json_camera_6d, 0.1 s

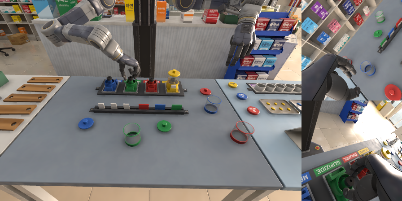R -106 -120 716, -2 77 64, 87 -30 40, 31, tips 15 24 125, 24 69 125, 7 70 126, -10 41 66, -22 39 59. L 331 -167 587, -2 77 64, 36 -59 72, 29, tips 15 -25 125, 23 -69 126, 6 -69 125, -10 -40 66, -21 -39 60. Base. Camera 445, 2 -77 -64
{"right": {"position": [-0.106, -0.120, 0.716], "rotation": [-0.499, -0.563, 0.658, 0.866, -0.303, 0.398], "gripper": 0.031, "thumb": [0.015, 0.024, 0.125], "index": [0.024, 0.069, 0.125], "middle": [0.007, 0.070, 0.126], "ring": [-0.010, 0.041, 0.066], "little": [-0.022, 0.039, 0.059]}, "left": {"position": [0.331, -0.167, 0.587], "rotation": [-0.935, -0.243, 0.260, 0.355, -0.595, 0.721], "gripper": 0.029, "thumb": [0.015, -0.025, 0.125], "index": [0.023, -0.069, 0.126], "middle": [0.006, -0.069, 0.125], "ring": [-0.010, -0.040, 0.066], "little": [-0.021, -0.039, 0.060]}, "base": [0.000, 0.000, 0.000]}

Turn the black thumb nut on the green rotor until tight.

{"right": {"position": [-0.105, -0.121, 0.715], "rotation": [-0.833, -0.368, 0.413, 0.552, -0.522, 0.650], "gripper": 0.029, "thumb": [0.015, 0.026, 0.125], "index": [0.024, 0.068, 0.125], "middle": [0.007, 0.068, 0.126], "ring": [-0.010, 0.040, 0.065], "little": [-0.022, 0.040, 0.059]}, "left": {"position": [0.331, -0.167, 0.588], "rotation": [-0.934, -0.243, 0.260, 0.355, -0.594, 0.721], "gripper": 0.029, "thumb": [0.016, -0.025, 0.125], "index": [0.023, -0.069, 0.126], "middle": [0.006, -0.068, 0.125], "ring": [-0.010, -0.040, 0.066], "little": [-0.021, -0.039, 0.059]}, "base": [0.000, 0.000, 0.000]}
